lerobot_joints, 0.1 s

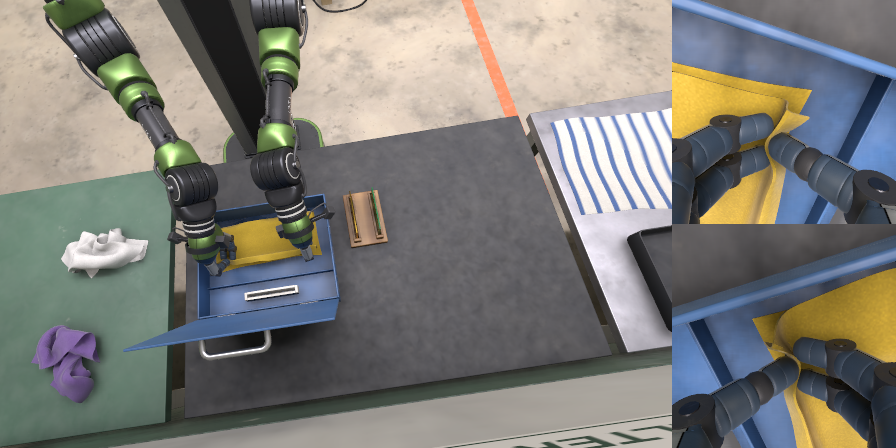R joints -25 20 62 -37 -47 -124, 632 -22 34, 13 0 -99, -97 22 -13, 0, tips 0 0 140, 12 14 145, -12 15 145. L joints -8 12 74 -20 -41 -150, 631 172 34, 14 0 -99, 97 20 13, 0, tips 0 -1 140, 12 -15 145, -12 -15 145. Torso joints 766. Base. Camera 887 264 835, -36 -2 -93, 15 99 -7
{"right_j1.pos": -25.4, "right_j2.pos": 20.1, "right_j3.pos": 62.4, "right_j4.pos": -36.6, "right_j5.pos": -47.2, "right_j6.pos": -124.5, "right_grip.pos": 0, "right_thumb_x.pos": 0.0, "right_thumb_y.pos": 0.4, "right_thumb_z.pos": 140.5, "right_index_x.pos": 11.5, "right_index_y.pos": 14.4, "right_index_z.pos": 144.7, "right_middle_x.pos": -11.5, "right_middle_y.pos": 14.6, "right_middle_z.pos": 144.8, "left_j1.pos": -8.0, "left_j2.pos": 12.1, "left_j3.pos": 73.8, "left_j4.pos": -20.4, "left_j5.pos": -41.4, "left_j6.pos": -149.9, "left_grip.pos": 0, "left_thumb_x.pos": 0.0, "left_thumb_y.pos": -0.7, "left_thumb_z.pos": 140.2, "left_index_x.pos": 11.5, "left_index_y.pos": -15.2, "left_index_z.pos": 144.5, "left_middle_x.pos": -11.5, "left_middle_y.pos": -14.7, "left_middle_z.pos": 144.6, "t1.pos": 766.0, "forward.pos": 0.0, "left.pos": 0.0, "turn_left.pos": 0.0}

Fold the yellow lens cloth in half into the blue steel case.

{"right_j1.pos": -25.4, "right_j2.pos": 20.1, "right_j3.pos": 62.4, "right_j4.pos": -36.6, "right_j5.pos": -47.2, "right_j6.pos": -124.5, "right_grip.pos": 24, "right_thumb_x.pos": 0.0, "right_thumb_y.pos": -26.6, "right_thumb_z.pos": 145.5, "right_index_x.pos": 11.5, "right_index_y.pos": 22.4, "right_index_z.pos": 146.7, "right_middle_x.pos": -11.5, "right_middle_y.pos": 22.6, "right_middle_z.pos": 146.9, "left_j1.pos": -8.0, "left_j2.pos": 12.1, "left_j3.pos": 73.8, "left_j4.pos": -20.3, "left_j5.pos": -41.3, "left_j6.pos": -149.9, "left_grip.pos": 23, "left_thumb_x.pos": 0.0, "left_thumb_y.pos": 26.3, "left_thumb_z.pos": 145.2, "left_index_x.pos": 11.5, "left_index_y.pos": -22.2, "left_index_z.pos": 146.5, "left_middle_x.pos": -11.5, "left_middle_y.pos": -21.0, "left_middle_z.pos": 146.7, "t1.pos": 765.9, "forward.pos": 0.0, "left.pos": 0.0, "turn_left.pos": 0.0}
